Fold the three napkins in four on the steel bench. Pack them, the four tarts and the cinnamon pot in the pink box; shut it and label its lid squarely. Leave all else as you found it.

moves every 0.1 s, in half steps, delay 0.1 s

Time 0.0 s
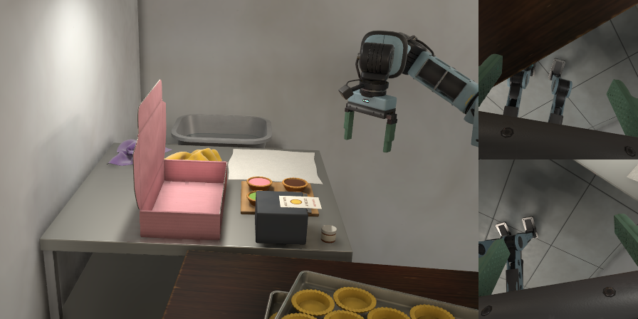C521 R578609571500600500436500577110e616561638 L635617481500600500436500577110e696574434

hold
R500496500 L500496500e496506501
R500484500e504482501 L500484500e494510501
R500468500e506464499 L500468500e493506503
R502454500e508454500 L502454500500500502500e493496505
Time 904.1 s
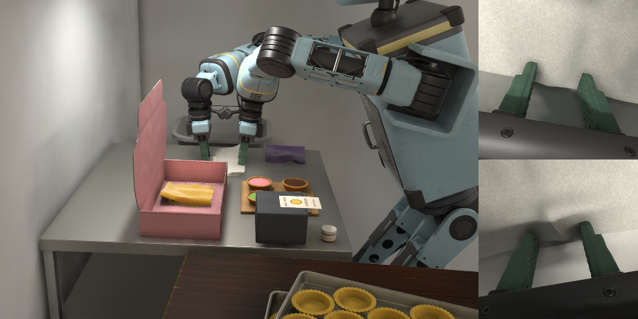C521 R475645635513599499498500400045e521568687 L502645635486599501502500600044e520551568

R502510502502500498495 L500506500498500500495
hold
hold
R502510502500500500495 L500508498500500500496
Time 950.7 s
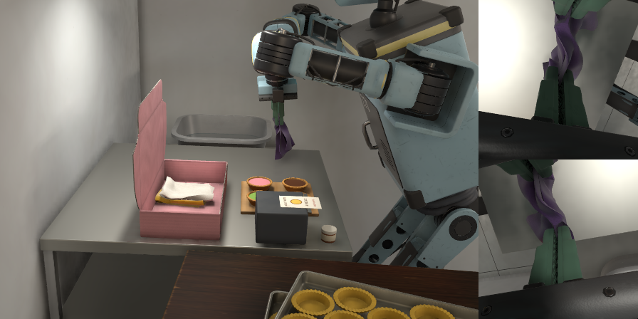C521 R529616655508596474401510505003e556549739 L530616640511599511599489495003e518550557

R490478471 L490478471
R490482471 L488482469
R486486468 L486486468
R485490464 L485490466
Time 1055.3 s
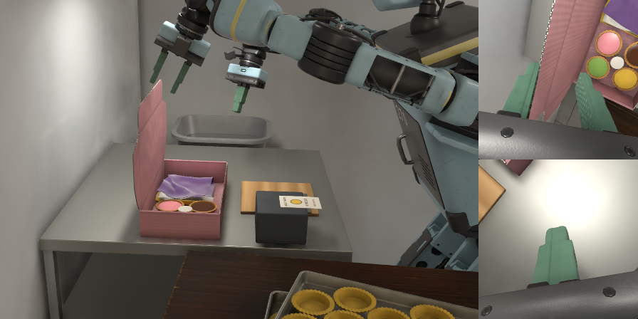C521 R496605628474591467421500561000e565549700 L452569548456590502590544499039e536540501

L481498504499504504500
L485498503
L489500504500502502500
hold
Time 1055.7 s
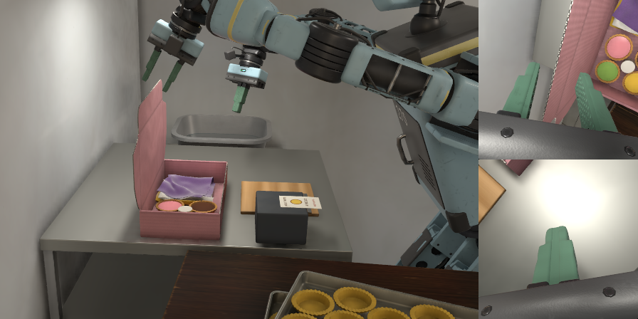C521 R496605628474591467421500561000e565549700 L448569549454589503589546496039e535540506

hold
hold
L498506500
L496512499
L494518501
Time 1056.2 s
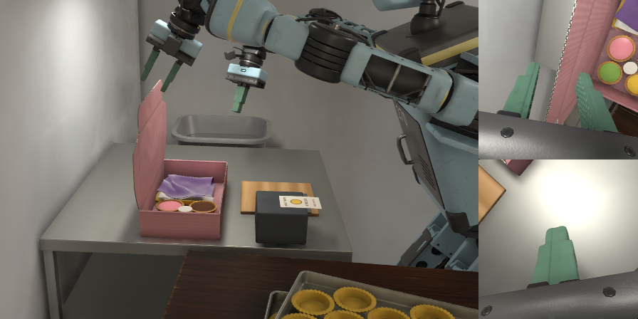C521 R496605628474591467421500561000e565549700 L447570549453588503588547496039e535541506

L492522500500500500497
L492524500
L494524501
L494524501
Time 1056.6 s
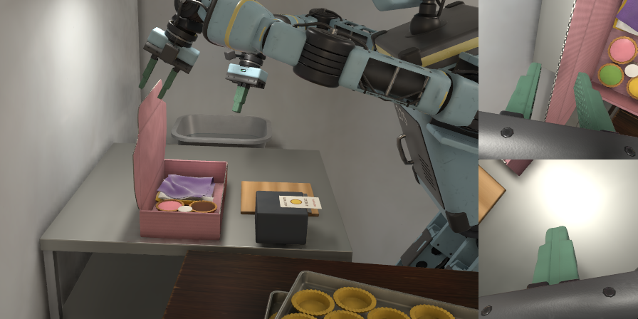C521 R496605628474591467421500561000e565549701 L446574549453588503588547496036e534543506

L492524500
L494522501
L496518501
L496512499
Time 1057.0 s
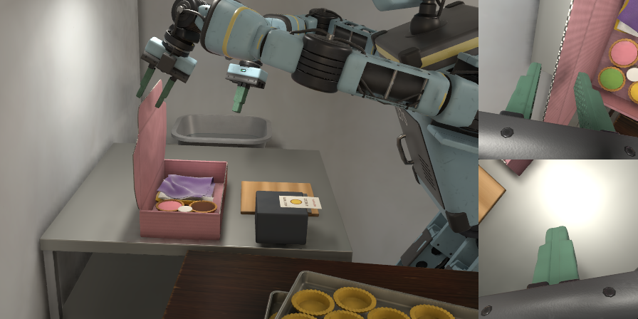C521 R496605628474591467421500561000e565549701 L445579549453588503588547496036e534546506

L496508499500500500495
L500504500500500502500
L502502500500500502495
L500500500500500502500
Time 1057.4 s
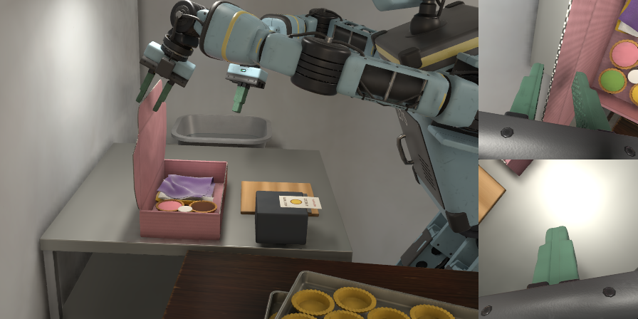C521 R496605628474591467421500561000e565549701 L444581549453588503588547496031e533547506

L500500500500500502495e503494495
L502500500499500504500e502492490
L502500498501500504500
L502500498501500506500
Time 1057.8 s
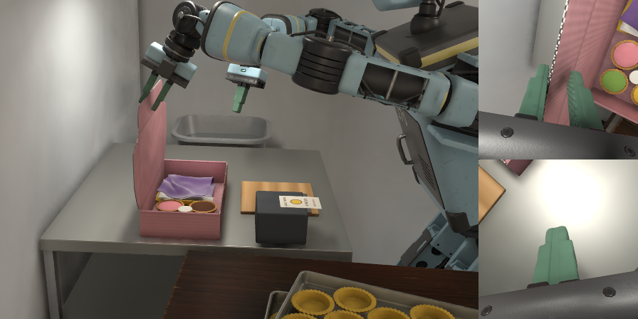C521 R496605628474591467421500561000e565549701 L444581549451587502587549495021e534546504

L502500498500500510500
L504500499499498512500
L506500499501500515497
L506500499501500515500
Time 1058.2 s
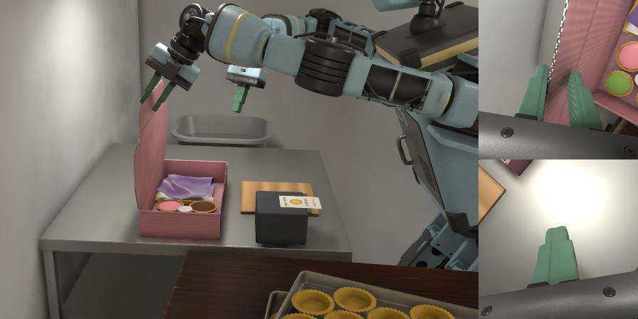C521 R496605628474591467421500561000e565550701 L445581549444583502583556496021e535546497

L506500499500500516496
L506500501500500516500
L506502499500500516492
L506504499500500516500
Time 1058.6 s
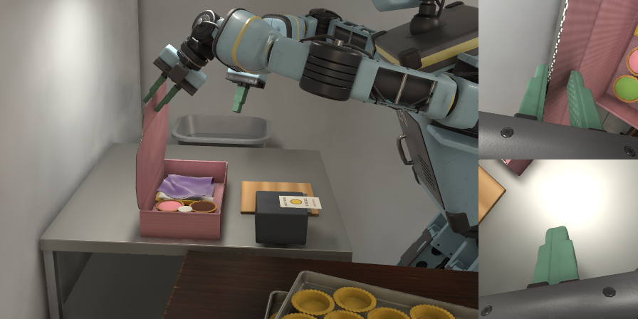C521 R496605628474591467421500561000e565550701 L446580549434575503575566497019e536547491

L506504499500500516500
L504506499500500516500
L504506501500500516500e506500483
L504508501500500516500
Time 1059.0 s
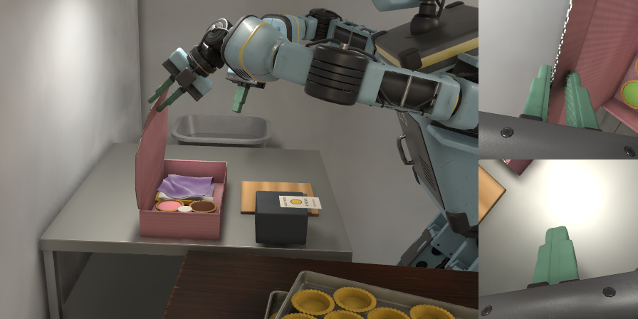C521 R497605628474591467421500561000e565550701 L448580549426568503568574497016e537547487

L502508500500500516496
L502510500501500515500
L502510498501500515496
L504510499501500515500
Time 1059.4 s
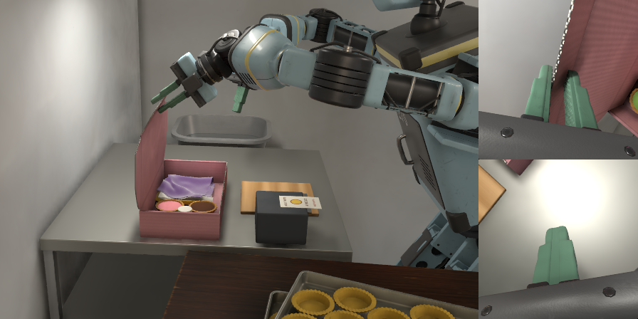C521 R497605628474591467421500561000e565550701 L449581549419558504558581498014e539548483

L502510498499500516500
L502512500499500516500
L502512500500500516500
L502514500500500516500
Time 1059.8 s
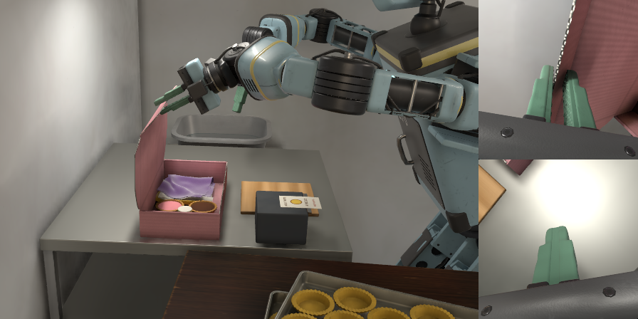C521 R497605628474591467421500561000e565550701 L451582549412548504548588498012e539551481

L500514498500500516497
L500514498501500515503
L500514498501500515500
L500510498499498516497e498514500
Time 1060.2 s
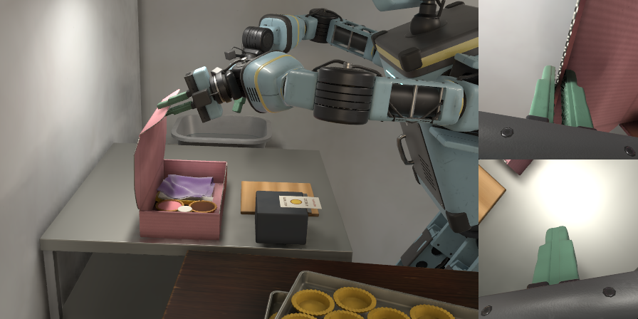C521 R497605628474591467421500561000e565550701 L451583549406535505535594499015e540556478

L500512498499498516500e498514502
L498512500500500516500e498518500
L498512500501500515500
L498514498499500512500
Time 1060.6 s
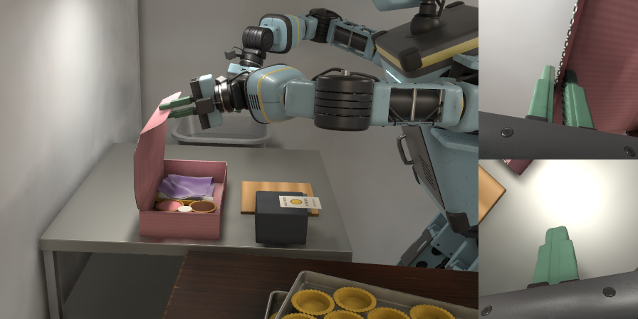C521 R497605628474591467421500561000e565549701 L452584549403524505524597499010e539558478

L498510498499500512500
L498510498500498510500
L498508500501498506500
L498506500499500504500
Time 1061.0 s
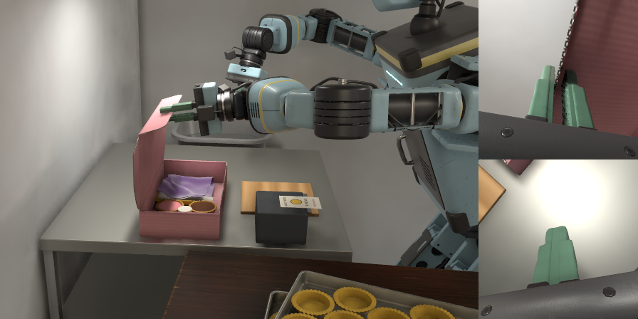C521 R497605628474591467421500561000e565550701 L452586549401515505515599500010e539562477

hold
hold
hold
L500504498500498502500
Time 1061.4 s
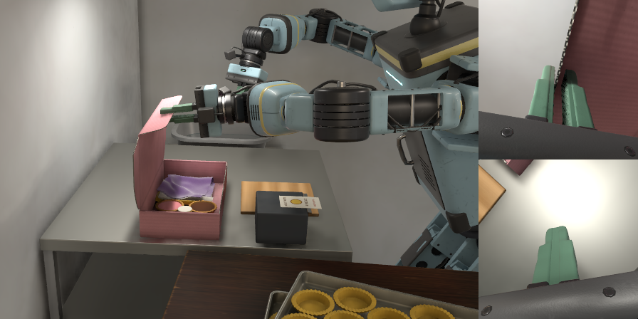C521 R497605628474591467421500561000e565550701 L452586549401513505513599499010e539562477

L502506498499498504500
L504508499501500506500
L504508499501500506504
L502510498499500506500
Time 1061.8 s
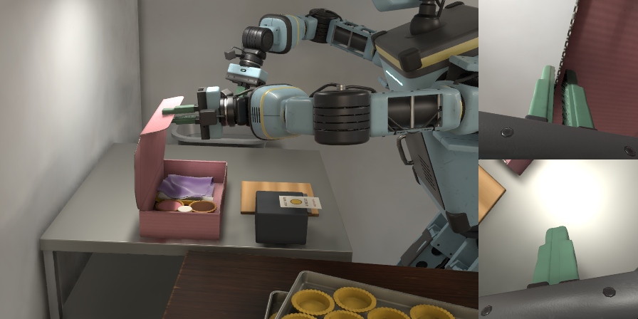C521 R497605628474591467421500561000e565550701 L454586549401510505510600500010e539564477

L502510498499500504504
L500512498
L498514498500498500503
L498516500
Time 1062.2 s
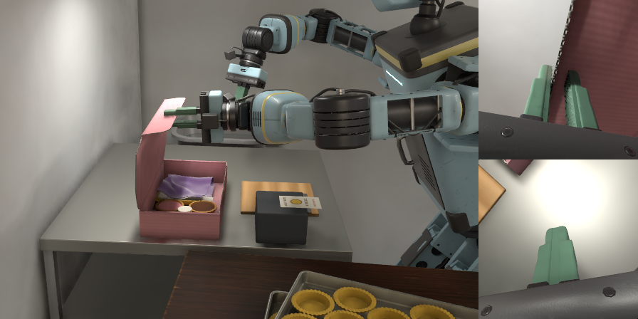C521 R497605628474591467421500561000e565550701 L454588549400507505507600500019e539566477

L498518500498500500503
L498518500
L498516498500498500503
L498518498500498498500
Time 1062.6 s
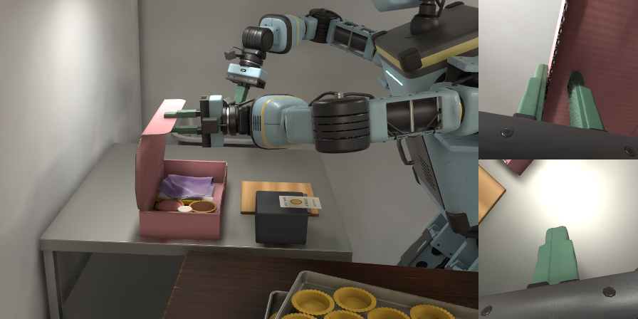C521 R497605628474591467421500561000e565550701 L454590549400506505506600500026e539567477

L496520499499500496503
L494522499
L494524499499498496503
L494526499499498494500
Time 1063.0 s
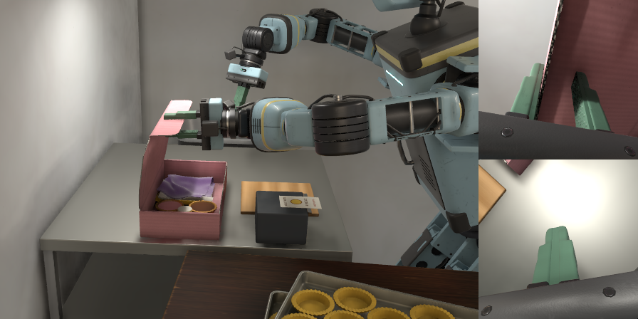C521 R497605628474591467421500561000e565550701 L454592549400506505506600500034e539568477

L494526499498500491500
L494528499498500491500e499498504
L494526499e499498504
hold
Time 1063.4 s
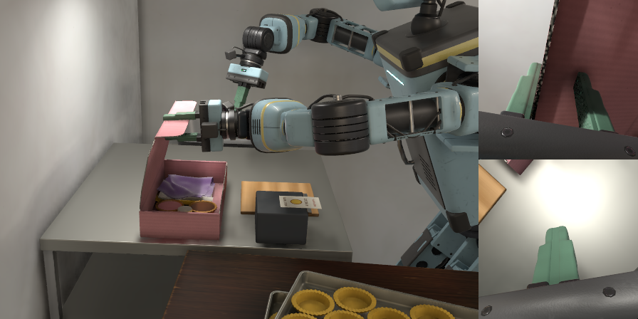C521 R497604628474591467421500561000e565549701 L454593549400507505507600500035e539569478

hold
hold
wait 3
L497518497498500491500
L497508497498500489503
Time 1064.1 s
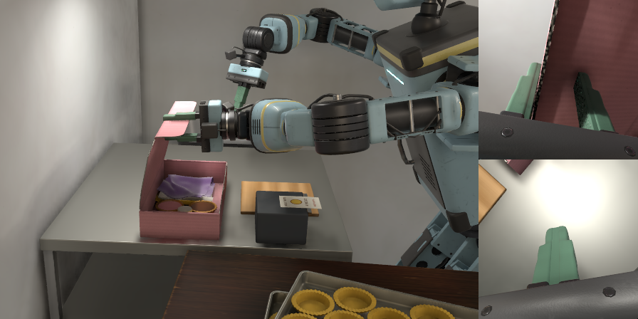C521 R497605628474591467421500561000e565549700 L454593549400507505507600500036e539568478

L498498498
L500484498500500492500
L505476497
L509476498499500496505
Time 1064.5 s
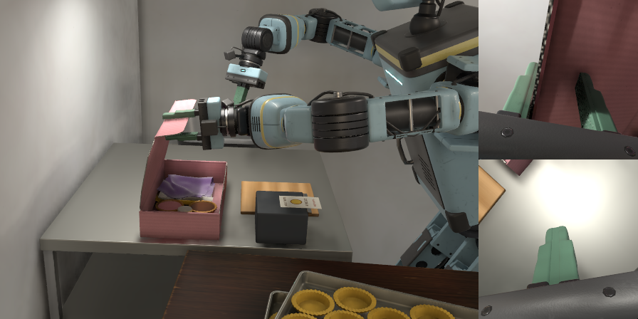C521 R496605628474591467421500561000e565549701 L454592549401512505512599500039e539566477

L508480500499500496500
L508482502501500496503
L508486500
L510488500498500498503
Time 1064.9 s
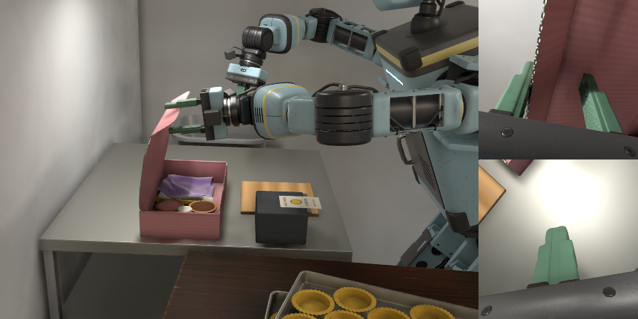C521 R496605628474591467421500561000e565549700 L456587549401515505515599500047e540563476

L513490499499498496500
L513492499
L517496498501500496500e503488495
L521498496e506486489
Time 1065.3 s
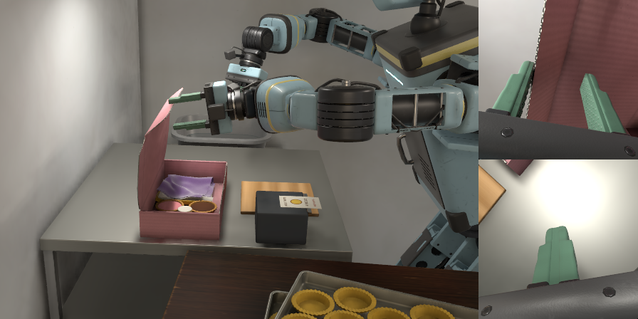C521 R496605628474591467421500561000e565549701 L459585549402517504517598499050e541560475

L528500494499500496500
L532500493499500494500
L535500491499500494500
L535500489499500494500
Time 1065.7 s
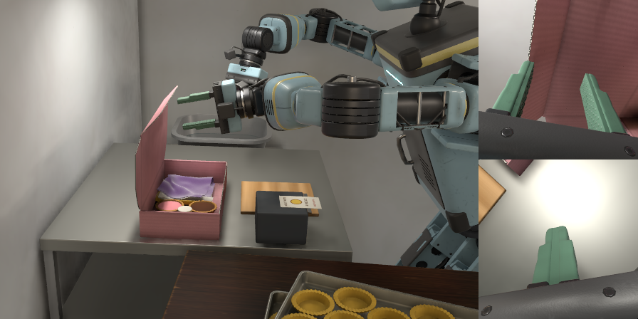C521 R496605628474591467421500561000e565549701 L465584547402521505521598499050e543559471

L533502489499500494500
L529502488
L524500493501500496500
L515500495
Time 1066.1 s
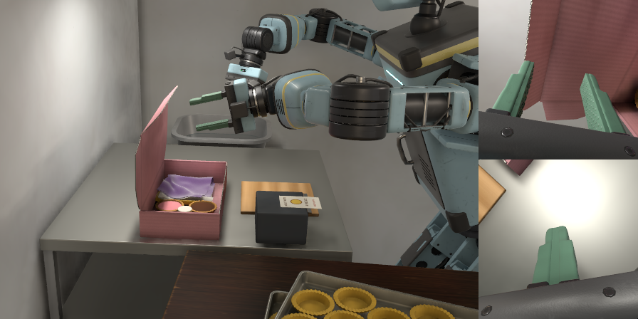C521 R496605628474591467421500561000e565549701 L472584545403524505524597499050e545558468

L509500498
hold
hold
hold
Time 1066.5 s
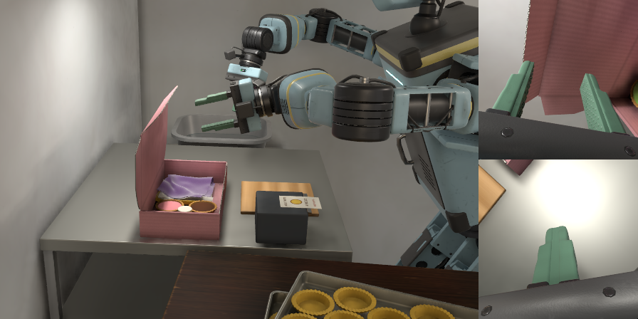C521 R496605628474591467421500561000e565549701 L474584544403525505525597499050e546558467

R496500499 L499502494503500497500
R493498496500500500510 L499502485506498493500
R491498494500502500507 L498502479506498491500
R489498494500502502506 L499504477508498490497e514490483
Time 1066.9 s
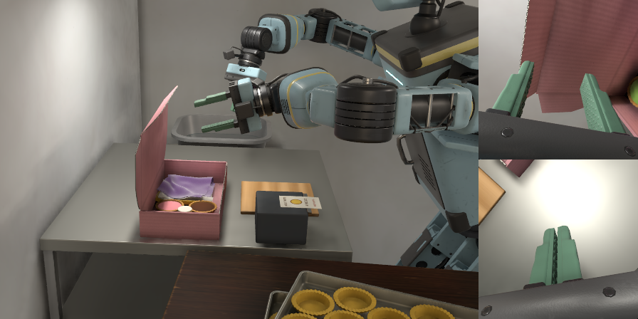C521 R495604627474591467421500561009e565549700 L474584542404529504529596502050e546558466

R487498493 L498504473509496488500
R485498493500500500504 L498504471509496486500
R483498492500502500500 L496504471512496484500
R483498492500502502500 L497504467514496485500
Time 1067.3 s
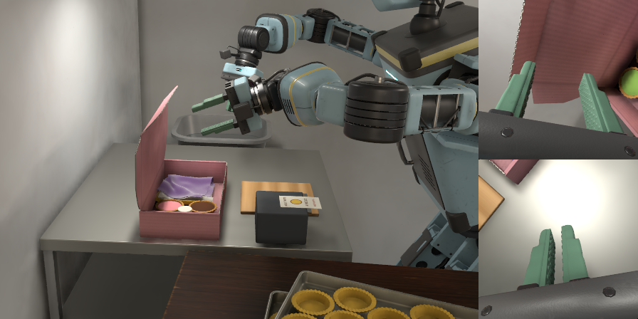C521 R492604626473590467422499562010e563549698 L473585536407538504538592509047e550557462

R481496492 L497504467514496485500
R479496491498502502503 L498504465514496483500
R480496489 L495504466514496483500
R480496489500502502500 L495504466514496483497
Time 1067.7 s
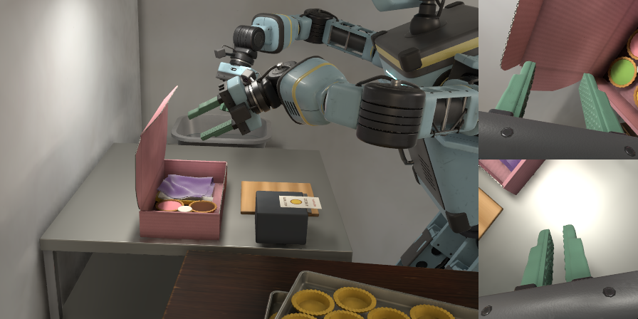C521 R488603624472590466422499563013e560549696 L472586529413548506548585520047e554557457

R478496489 L496506464514496481500
R476496489500502502505 L497506467514494481500
R476496489 L497506469514494483500
R476496489500502502500 L497506469512496482500
